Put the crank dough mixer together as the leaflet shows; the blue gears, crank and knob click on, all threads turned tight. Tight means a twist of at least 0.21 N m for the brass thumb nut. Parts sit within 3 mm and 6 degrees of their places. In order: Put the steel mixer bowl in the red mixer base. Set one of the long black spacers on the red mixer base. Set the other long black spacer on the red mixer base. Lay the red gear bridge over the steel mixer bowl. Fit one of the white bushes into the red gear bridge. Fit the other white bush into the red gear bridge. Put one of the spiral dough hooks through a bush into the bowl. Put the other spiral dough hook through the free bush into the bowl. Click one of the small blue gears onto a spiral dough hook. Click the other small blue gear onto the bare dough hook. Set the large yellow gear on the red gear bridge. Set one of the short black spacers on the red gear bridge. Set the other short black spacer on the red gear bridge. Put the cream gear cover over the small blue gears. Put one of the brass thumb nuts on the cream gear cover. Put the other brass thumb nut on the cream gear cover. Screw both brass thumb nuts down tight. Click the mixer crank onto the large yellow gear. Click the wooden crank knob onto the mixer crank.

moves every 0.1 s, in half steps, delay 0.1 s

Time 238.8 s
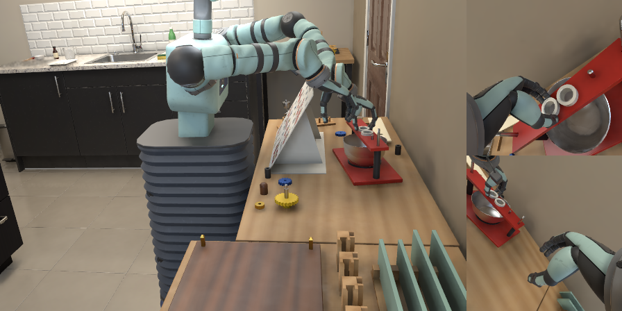C522 R563588529500600500600500507046t512510605i520568606m505569605e470542501 L600618596500600500401500487031t512484604i520440606m505440605e550538654

Lt500501500i500499500m500499500
Lt500501500i500498500m500498500
Lt500502500i500497500m500497500
L498494502t500503500i500497500m500497500
L498480502t500508500i500491500m500491500
L497464509t501506500
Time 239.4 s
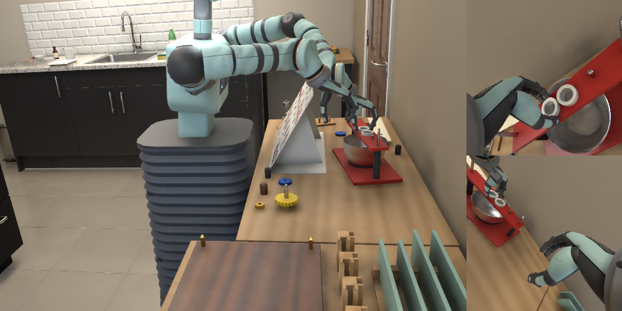C522 R563588529500600500600500507046t512510605i520568606m505569605e470542502 L600618596500600500401500487037t512487604i521437606m505437605e550538654

L496452535500502500500t501504500
L497450563500504500500
L497460586500504500500
L497474600500504500500e506448578
L498480606500506500500
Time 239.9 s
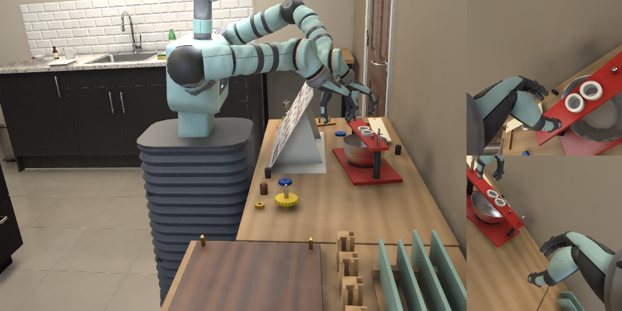C522 R563588529500600500600500507046t512510605i520568606m505569605e470542502 L599607607501600500401501489051t513492605i521429606m505429605e551526666

L498480606502506502500
L496480606502506502500
L497482608500506502500
L497482608500506502500
L497482608500504500500
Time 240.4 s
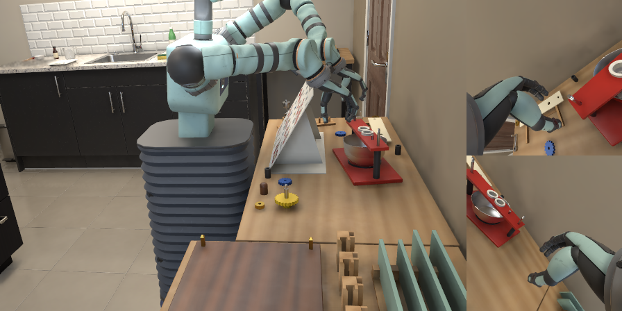C522 R563588529500600500600500507046t512510605i520568606m505569605e470542502 L599603636500600499400500495051t513492605i521429606m505429605e551516692

L498482604500504500500
L498482604502506502500e474510606
L496482604502506502500
L494484605500506500500e460524605
L488490606500506500500e451530604
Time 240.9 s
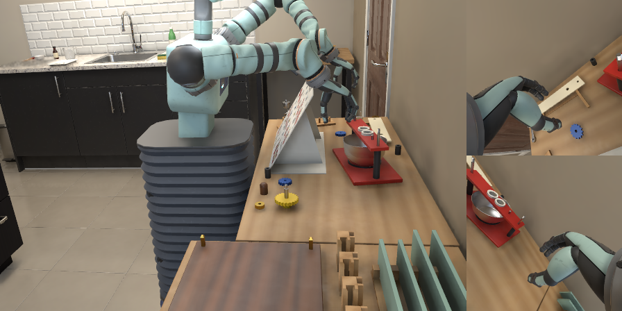C522 R563588530500600500600500507046t512510605i520568606m505569605e470542502 L599598664500600500400500501051t513492605i521429606m505429605e543516721

L484496606502506500500e444530595
L477502601500504500500e438536588
L471506599500504502500e431542583
L466512597502506502500e427538572
L462520596502506500500
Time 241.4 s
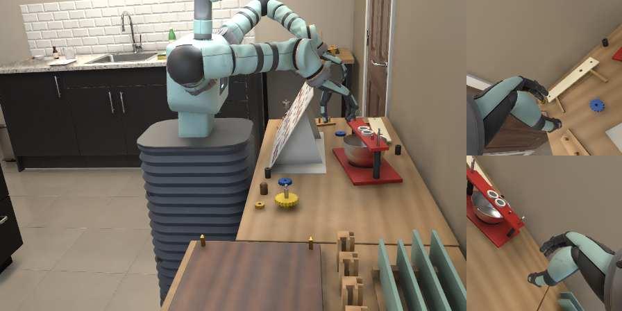C522 R563588530500600500600500507046t512510605i520568606m505569605e470542502 L594598692500600499400500506051t513492605i521429606m505429605e526525748

L459522589500506500500
L458524583500506502500
L463520569
L471516556500502500500
L480510538500502500500
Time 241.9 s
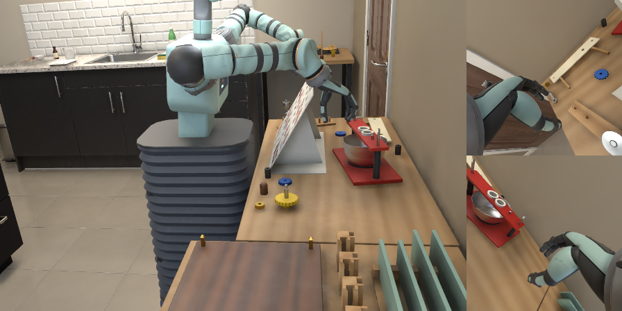C522 R563588530500600500600500507046t512510605i520568606m505569605e470542502 L583604716500600500401500512051t513492605i521429606m505429605e505535762

L486506525
L492500512
hold
hold
L498498500500502500500
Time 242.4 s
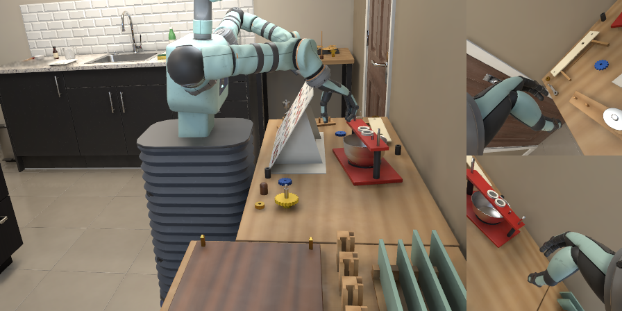C522 R563588530500600500600500507046t512510605i520568606m505569605e470542501 L581606722500600500401500513051t513492605i521429606m505429605e499537763

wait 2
L498496500
hold
B497497500
B488489500
B477478500
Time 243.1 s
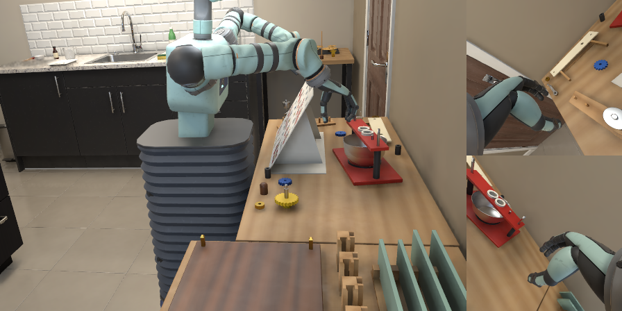C522 R563588530500600500600500507046t512510605i520568606m505569605e470542501 L580607722500600499401500513051t513492605i521429606m505429605e498537763

B470471500
B469471500
B475476500
B486486500
hold
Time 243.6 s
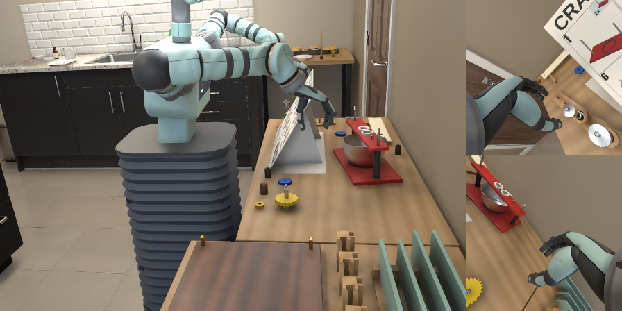C522 R544588516501600501600499507046t512510605i520568606m505569605e454541490 L562605709501600500401501513051t513492605i521429606m505429605e482537752

hold
hold
hold
hold
hold
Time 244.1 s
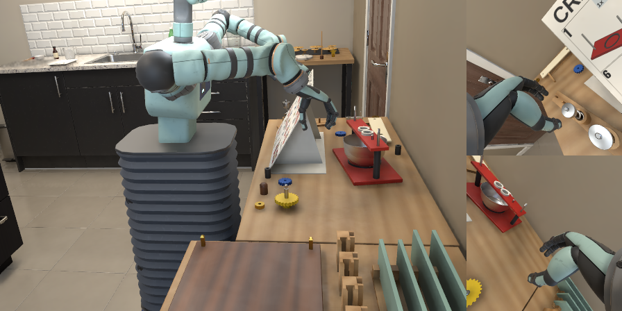C522 R547588518500600500600500507046t512510605i520568606m505569605e453542489 L565607710500600499401500513051t513492605i521429606m505429605e482537751

hold
hold
hold
L500500502
L498508498
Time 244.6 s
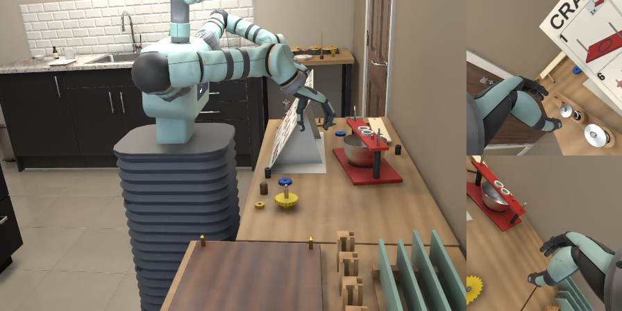C522 R546588517500600500600500507046t512510605i520568606m505569605e453542489 L563607709500600500401500513051t513492605i521429606m505429605e482537751

L499518494
L501520496
L502518498
L500510500
hold
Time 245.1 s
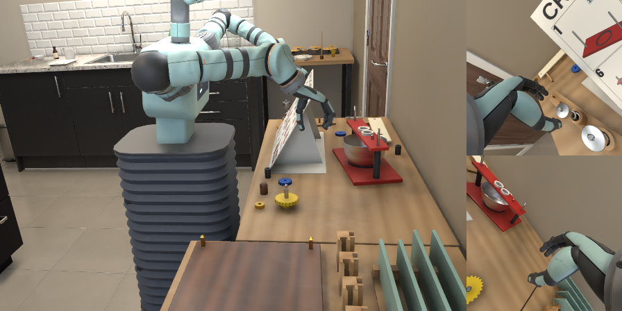C522 R545588517500600500600500507046t512510605i520568606m505569605e453542489 L564611709500600500401500513051t513492605i521429606m505429605e485537750

hold
hold
hold
hold
L500498498
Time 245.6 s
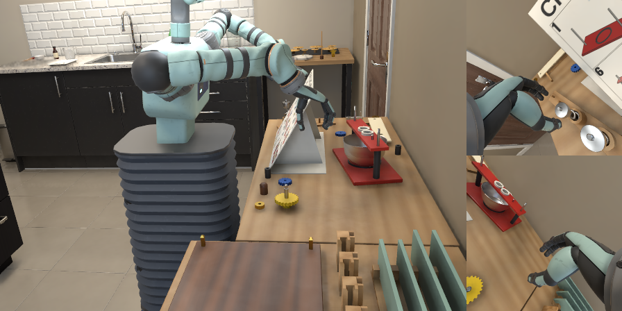C522 R545588517500600500600500507046t512510605i520568606m505569605e453542489 L564612709500600500401500513051t513492605i521429606m505429605e485537750

hold
hold
hold
L497512496t500494500i499505500m500505500
L497528492
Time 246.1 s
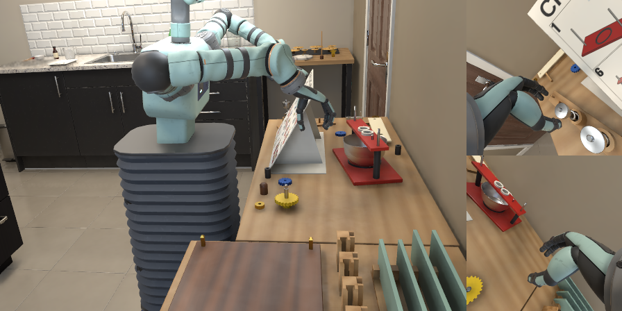C522 R545588517500600500600500507046t512510605i520568606m505569605e453542489 L564612708500600500401500513051t513492605i521429606m505429605e486536750

L497534492t500494500m500505500
L497532494t500495500i500505500m500505500
L498524498t500496500i500505500m500505500
L498512500t500496500i500505500m500505500e508508501
Lt500496500i500506500m500506500
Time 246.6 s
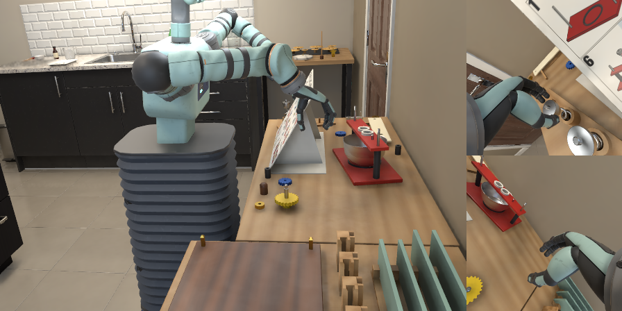C522 R546588517500600500600500507046t512510605i520568606m505569605e453542489 L564621707500600500401500513035t513484605i520437606m505437606e491537748

L496498501t500496500i500506500m500506500
Lt500496500i500506500m500506500
Lt499500500i500506500m500501500
Lt500498499i500502499m500502499
Lt500493498i500502499m500503498
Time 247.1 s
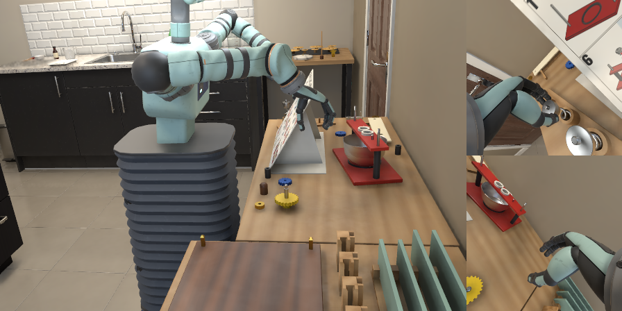C522 R545588517500600500600500507046t512510605i520568606m505569605e453542489 L564621707500600500401500513028t513483605i520444606m505442606e491538749

Lt501488498i500503499m500505498
Lt501490499m500504499
L498492500
L498486500i499504499
L498472500m500505498
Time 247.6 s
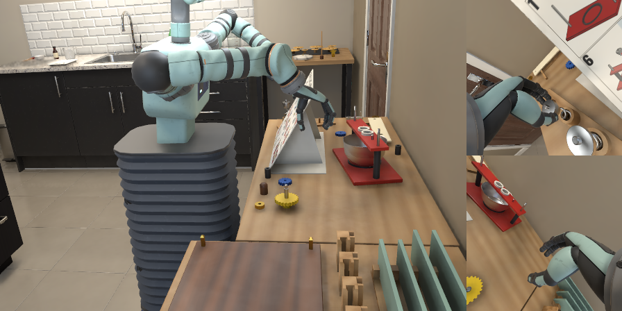C522 R545588517500600500600500507046t512510605i520568606m505569605e453542489 L564620707500600500401500513026t513481605i521444606m505442606e491538749

L498456500t501492498
L502430498t501491498
L511412494t501490498i499505499
L537414481500496500500t501489497m500506498
L564428469500492500500
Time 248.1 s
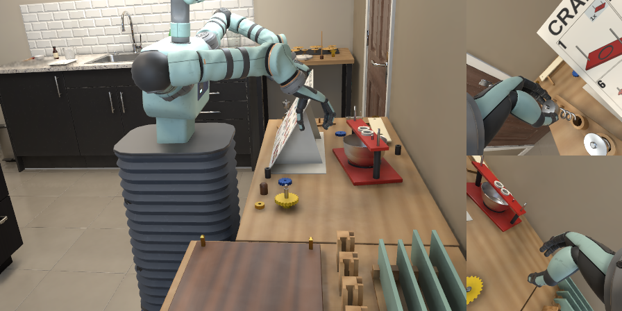C522 R545588517500600500600500507046t512510605i520568606m505569605e453542489 L566604706500600500401500513026t513481605i520444606m505443605e485536750

L578440460500488500500
L582444457502488500500
L578450448502488500500e582470447
L572456439500488498500e581470439
L564462428500488498500e578474434
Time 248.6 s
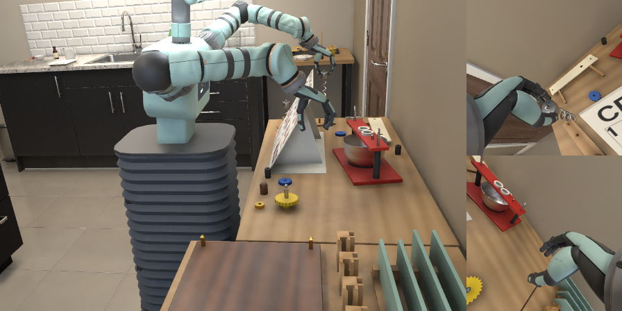C522 R546588517500600500600500507046t512510605i520568606m505569605e453542489 L588589693499600500400499502025t513481604i520444606m505443605e505530740

L556470417500488498500e574476426
L547482407502488498500
L540490402502488498500
L535494400500488498500
L533496399500488498500
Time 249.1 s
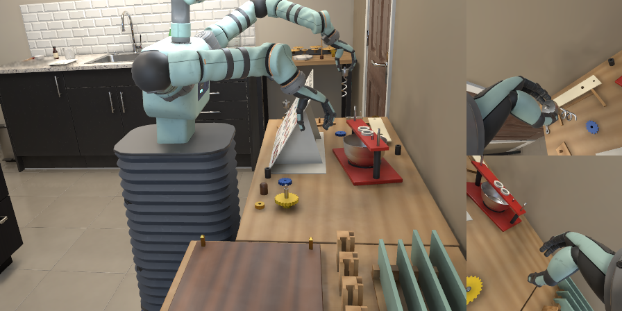C522 R545588517500600500600500507046t512510605i520568606m505569605e453542489 L602584669499600500400499491025t514481604i520444606m505443605e524524719

L529498399500488498500
L529498399500488498500
L527498398500488498500
L520498397500488498500e525512388
L511496399500488498500
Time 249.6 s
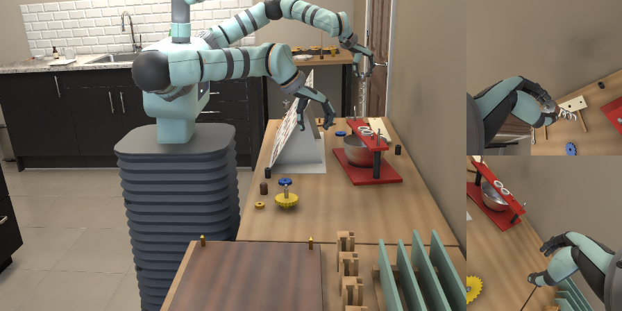C522 R545588517500600500600500507046t512510605i520568606m505569605e453542489 L611584640499600500402499479025t514481604i520444606m505443605e537525692

L500496396500488498500
L486496397500490498500
L472496401500490498500
L459496408500490498500
L453498415500490498500
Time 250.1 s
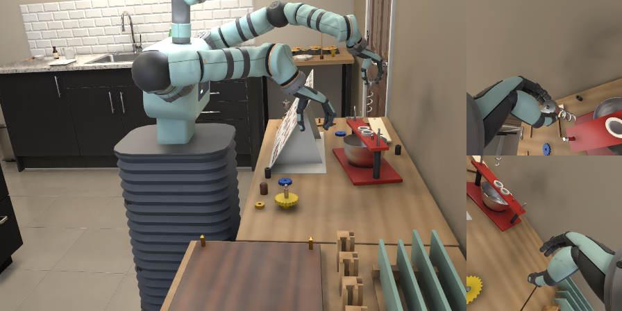C522 R545588517500600500600500507046t512510605i520568606m505569605e453542489 L610584614499600500405499469025t514481604i520444606m505443605e538529663

L455502431498490498500
L464506447498492498500
L478512469
L490516490t500489498i499506498e495510481
L496510501
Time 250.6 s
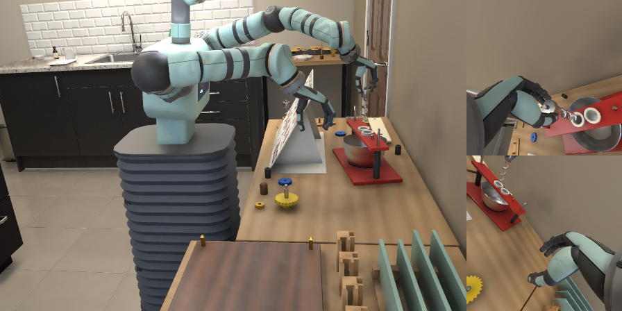C522 R545588517500600500600500507046t512510605i520568606m505569605e453542489 L600587595500600500407500462025t514481604i520444606m505443605e534532648

hold
hold
hold
hold
hold
L497496505
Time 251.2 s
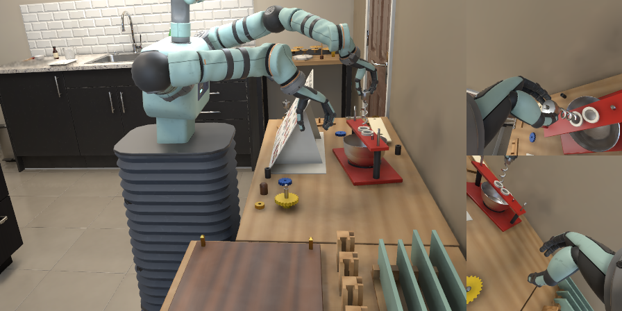C522 R545588517500600500600500507046t512510605i520568606m505569605e453542489 L600588595500600500407500462025t513481604i520444605m505443605e534532648

hold
L497496505
L497496505
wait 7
L496502503500500502500
L498506500501500504500
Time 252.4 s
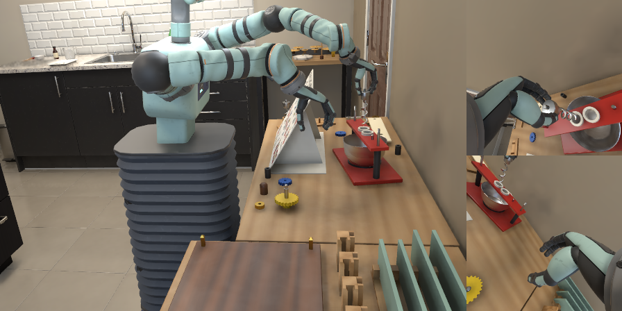C522 R545588517500600500600500507046t512510605i520568606m505569605e453542489 L600588596500600500407500462025t513481604i520444605m505443605e534532648

L498508498501500504500
L498508500
L498506502
L499506504
L497506505
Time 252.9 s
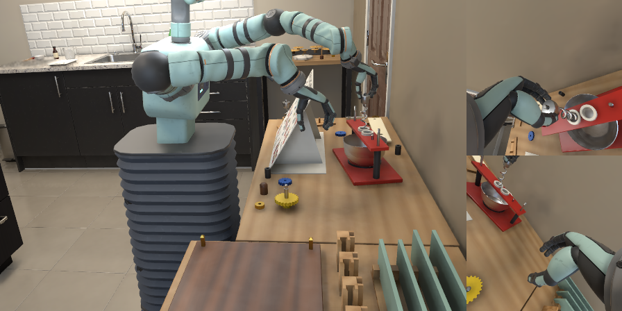C522 R545588517500600500600500507046t512510605i520568606m505569605e453542489 L600591595498600500407498462025t513481604i520444605m505443605e534535646

L496506503
L496506503
L496506503
hold
hold
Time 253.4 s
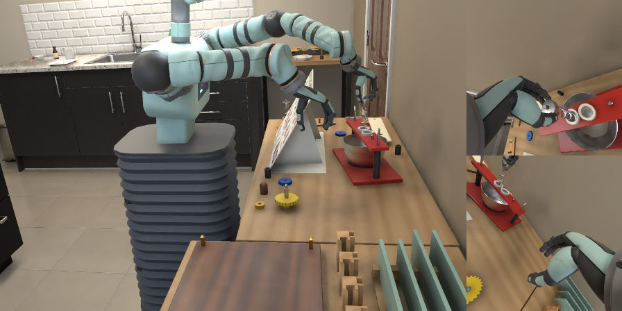C522 R545588517500600500600500507046t512510605i520568606m505569605e453542489 L600594595498600500407498462025t513481604i520444605m505443605e535536646

hold
L497506505
L497518505
L498528502
L498536502
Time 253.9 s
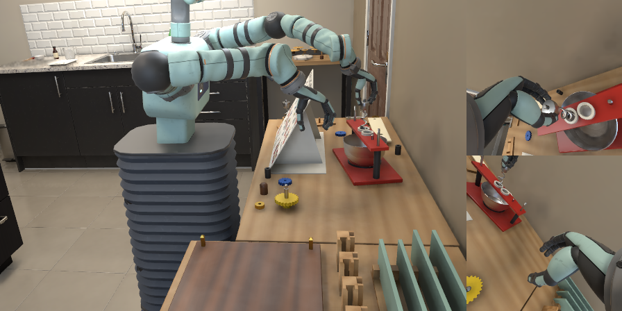C522 R545588517500600500600500507046t512510605i520568606m505569605e453542489 L600597595498600500407498462025t513481604i520444605m505443605e535537647

L496540503
L496540503
L496540503
L497536505
L496530503
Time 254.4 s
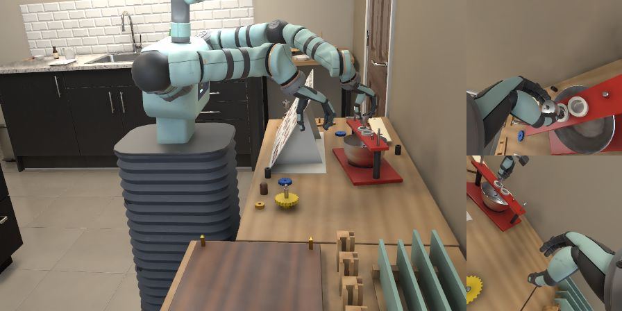C522 R545588517500600500600500507046t512510605i520568606m505569605e453542489 L600609595498600501407498462025t513481604i520444605m505443605e536544645

L498522502
L499516504
L496512503
L496506503
L496504503
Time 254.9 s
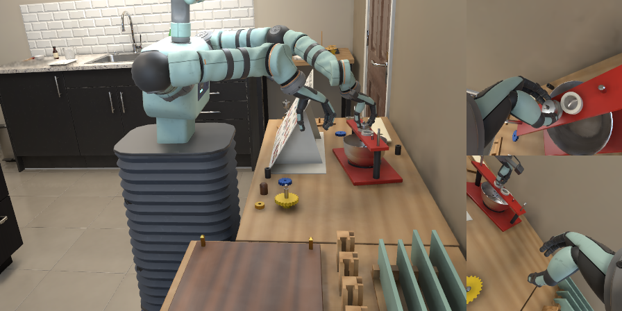C522 R545588517500600500600500507046t512510605i520568606m505569605e453542489 L600615595498600500407498462025t513481604i520444605m505443605e536548645

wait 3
Lt500494499i500502499m500503499
Lt499500500i500501500m500501500
Lt500501500i500499500m500499500
Lt500502500i500498500m500498500
Lt500502500i500497500m500497500
L499492504t500503500i500497500m500497500
L499478504t500508500i500490500m500491500
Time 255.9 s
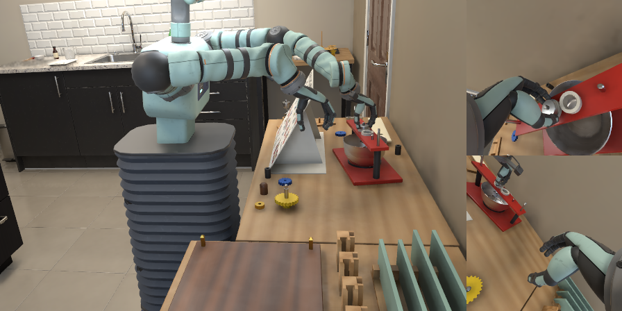C522 R545588517500600500600500507046t512510605i520568606m505569605e453542489 L600616595498600500407498462030t513484605i520442605m505441605e536549645

L497462507t500508500i500489500m500490500e498476500
L494448523500504500500i500490500
L494440548500508500500
L493452576500512500500t500501500
L491470597500516500500
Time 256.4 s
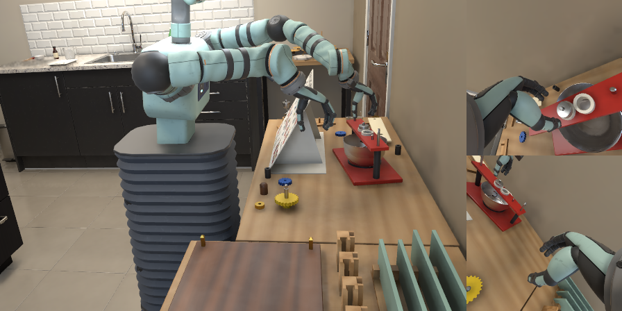C522 R545588517500600500600500507046t512510605i520568606m505569605e453542489 L599606600498600501406499465049t513492605i520430605m505430605e537538651

L490480605498518502500
L490482605500520502500
L490484603500520500500e492470603
L490484603500518500500
L490482603500518502500
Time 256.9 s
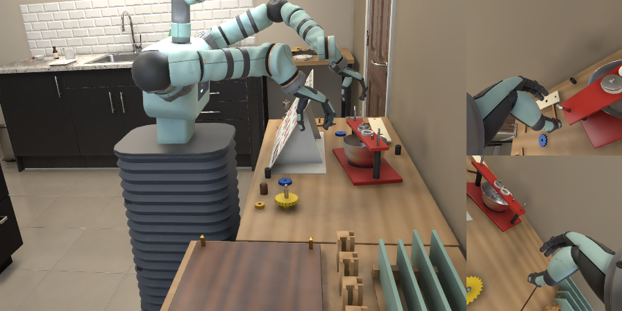C522 R545588517500600500600500507046t512510605i520568606m505569605e453542489 L597600627499600500402499482050t513492605i520429605m505430605e538525681

L492482605500520502500
L492484605500520500500
L490484603500518500500
L489484601500518502500
L490482603500518502500
